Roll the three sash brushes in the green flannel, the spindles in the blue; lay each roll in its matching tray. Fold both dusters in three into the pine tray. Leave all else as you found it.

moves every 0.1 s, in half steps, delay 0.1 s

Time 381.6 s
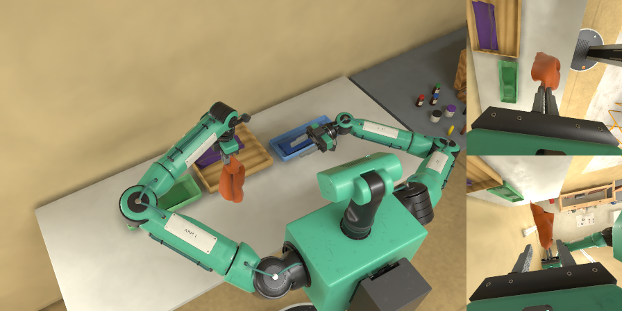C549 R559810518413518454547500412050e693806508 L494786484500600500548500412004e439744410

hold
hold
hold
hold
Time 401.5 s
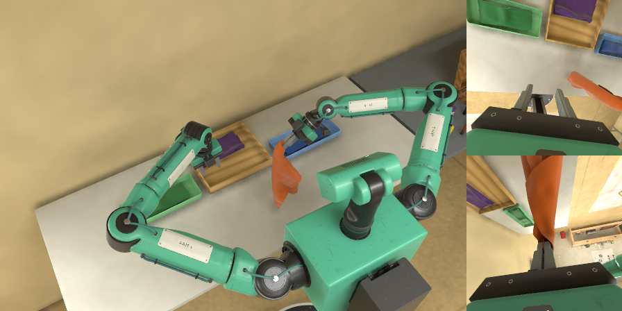C549 R544796509431565469541501409002e674749520 L481800483518597516589477539048e432747391

R509488501508498485500 L497526490514532490500e487534479
R509490501508498485500 L498528492514534491500
R509488501507498483500 L500528492514534491500
R507486502509498483500 L501528491514534491503
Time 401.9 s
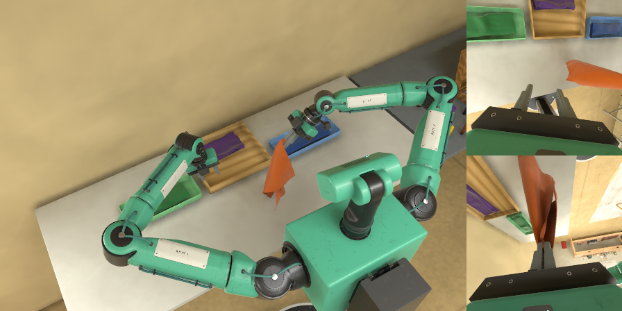C549 R545794510438573472543501409002e671742520 L481805482527594519594470517048e429754385

R507488502509498483500 L501530491514532490500
R509488501507500483500 L502530493514532490500
R509488503507500483500 L503530495519528492500
R509486503508498485500 L506528498525524494500
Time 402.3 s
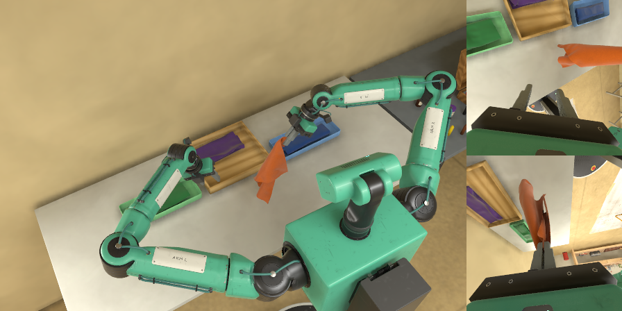C549 R546791511449583477543501410002e667736518 L481813481539589524592462488051e428762381

R509486501508498485500 L508528498529520493500
R511486501507498483500 L508528498531520493500
R511486503509498483500 L508530498531520493500
R509486503509500483500 L508530500531520493500
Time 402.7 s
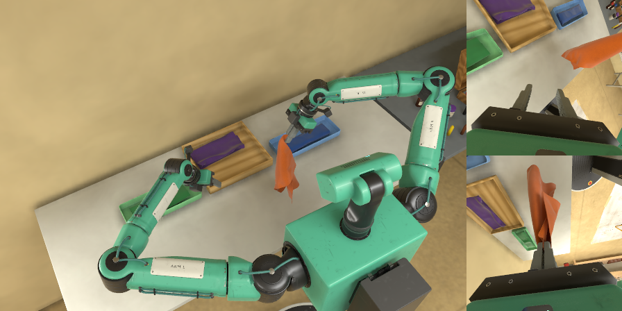C549 R548789512458589481545501410002e663730517 L482819481547581535587463469051e426769374

R509488503508500485500e474468491 L511530501531520493500
R509488503508498485500 L513532500531522491500
R511486503507498483500 L512532498531522491500
R511486503507498483500 L512530498531520493500
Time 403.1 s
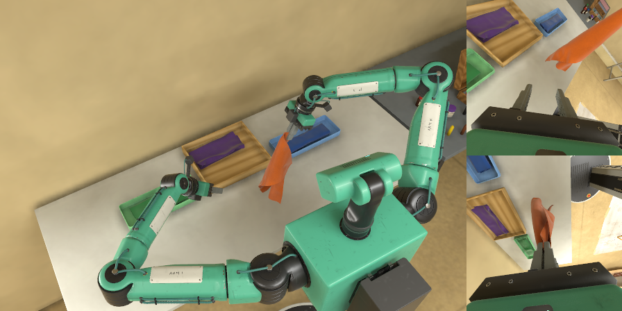C549 R550786513471595486545501411002e659724515 L484826481559567544577467446051e426777368

R509486503507498483500 L512530498529520493500
R509484503510498484500 L514530498531520493500
R511486503510500484500 L513532496531520493500
R511486503507500483500 L511530496531520493500
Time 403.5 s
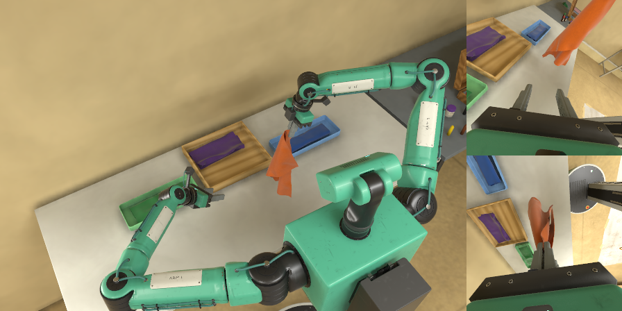C549 R551784514481598492546502411002e654718513 L486832481568555548568476431051e427785365

R511486503507498483500 L512530498531520493500e504536507
R511486503507498483500 L514530498531520493500e505538509
R511486503507498483500 L513530496531522493500
R511484503508498485500 L513530494529520493500
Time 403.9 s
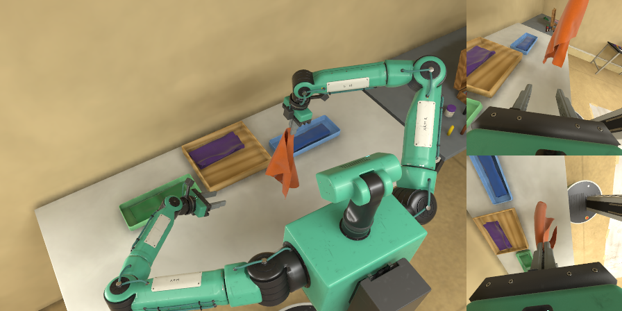C549 R553781515495600497547500412002e649714510 L489840481580538547554492416051e428793366

R509486501507500488500 L511522496525516494500
R506490500505500490500 L510514497518512497500
R506494500e486490496 L506506498510506499500e506524506
Re495496497 L504502499
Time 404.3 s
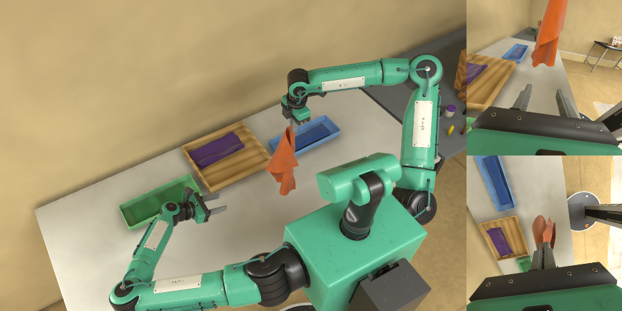C549 R553779515501600501547500412002e646711508 L490843481584531546548500412051e430800367

L504500499500500500500
L504498499
hold
hold
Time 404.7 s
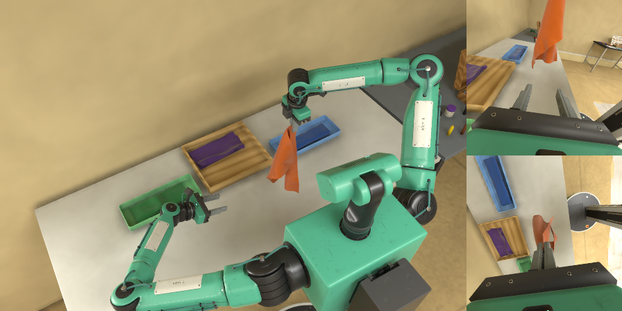C549 R554779515500600501547500412002e646711508 L490843481584531545548500412051e430801367

R504500501
L504498499
hold
hold
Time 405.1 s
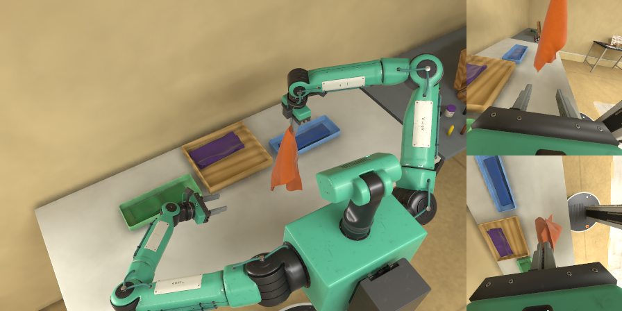C549 R554780515500600501547500412002e646711508 L490843481584531545548500412051e430801367

hold
hold
hold
hold
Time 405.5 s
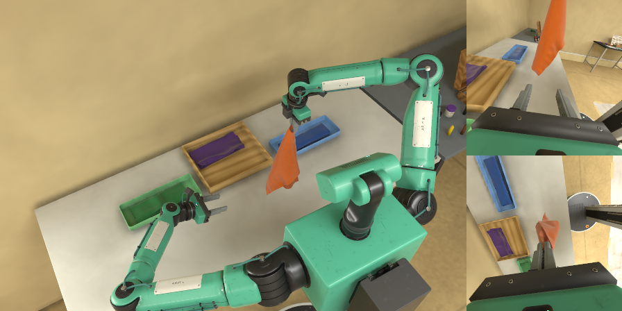C549 R554780515500600501547500412002e646711508 L490843481584531545548500412051e430801367

hold
hold
hold
hold
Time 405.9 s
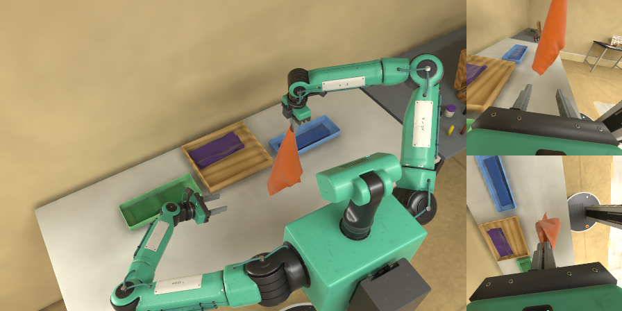C549 R554780515500600501547500412002e646711508 L490843481584531545548500412051e430801367

hold
hold
R504500499
hold
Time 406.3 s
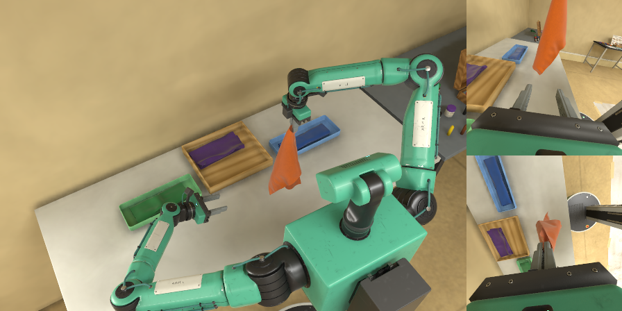C549 R554780515500600501547500412002e646711508 L490843481584531545548500412051e430801367

hold
hold
hold
hold
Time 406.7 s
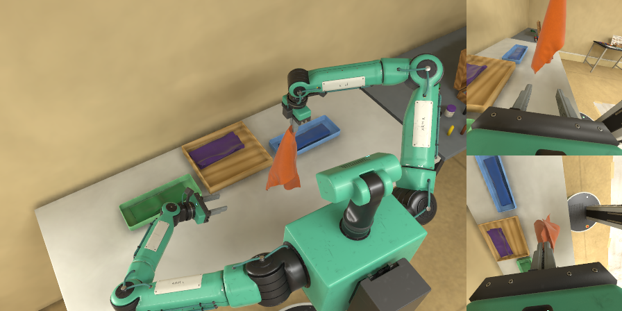C549 R554780515500600501547500412002e646711508 L490843481584531545548500412051e430801367

hold
hold
hold
hold
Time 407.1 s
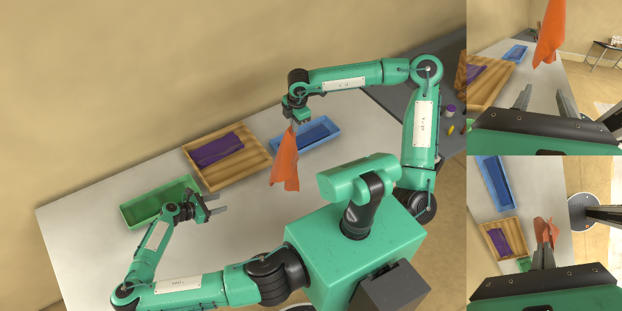C549 R554780515500600501547500412002e646711508 L490843481584531545548500412051e430801367

hold
hold
hold
hold
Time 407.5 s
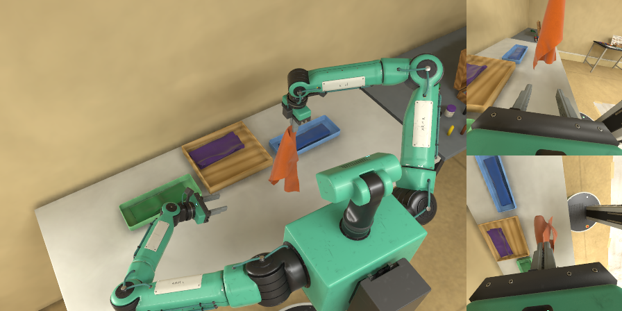C549 R554780515500600501547500412002e646711508 L490843481584531545548500412051e430801367

hold
hold
hold
hold
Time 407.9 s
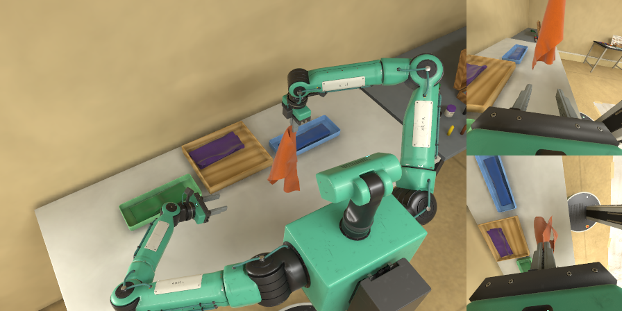C549 R554780515500600501547500412002e646711508 L490843481584531545548500412051e430801367

hold
hold
hold
hold
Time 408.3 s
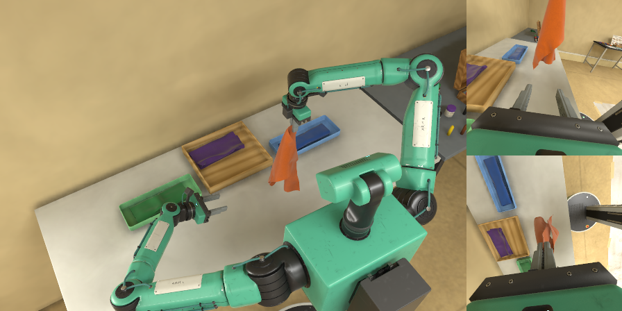C549 R554780515500600501547500412002e646711508 L490843481584531545548500412051e430801367

hold
hold
hold
hold
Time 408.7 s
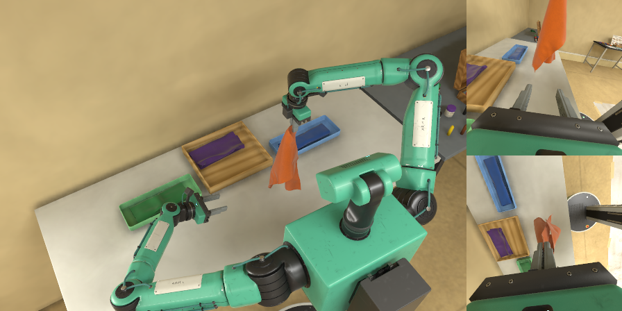C549 R554780515500600501547500412002e646711508 L490843481584531545548500412051e430801367

hold
hold
hold
hold
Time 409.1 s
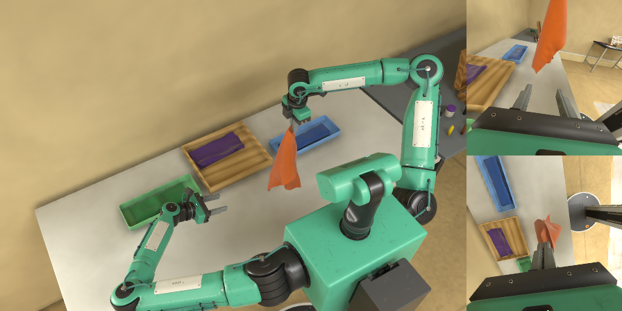C549 R554780515500600501547500412002e646711508 L490843481584531545548500412051e430801367

hold
hold
hold
hold
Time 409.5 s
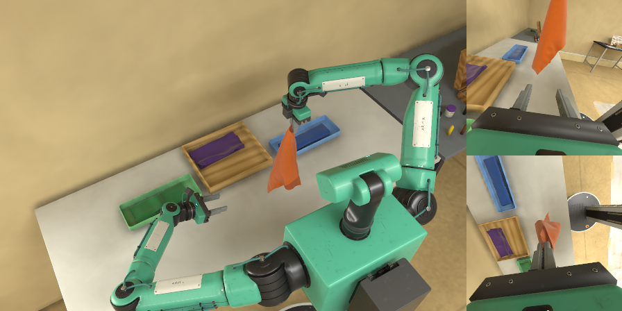C549 R554780515500600501547500412002e646711508 L490843481584531545548500412051e430801367

hold
hold
hold
hold
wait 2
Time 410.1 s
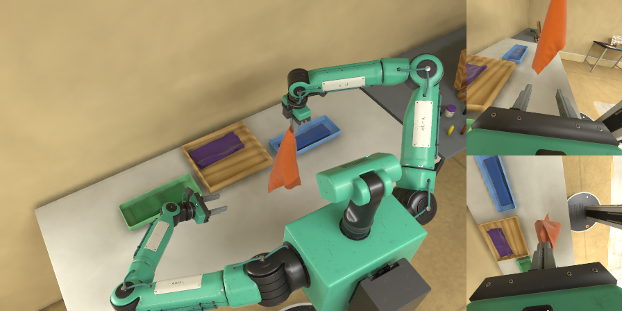C549 R554780515500600501547500412002e646711508 L490843481584531545548500412051e430801367

hold
hold
hold
hold
